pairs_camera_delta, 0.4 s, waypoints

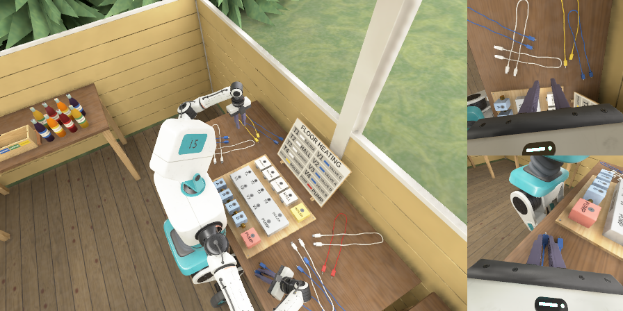R 122 556 1273, -58 7 81, 55 -70 46, 15. L 42 -178 1560, 10 59 80, 84 -48 25, 30. Base. Camera 1383, -8 -59 -80

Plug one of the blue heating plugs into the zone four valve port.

R: position x=-5 y=-49 z=-47 rotation rx=-8.6 ry=+2.3 rz=+12.4 grip=-15 | L: position x=-22 y=+5 z=+19 rotation rx=-4.1 ry=-11.9 rz=-25.7 grip=-3 | base forward=+0 left=+0 turn_left=+0.0
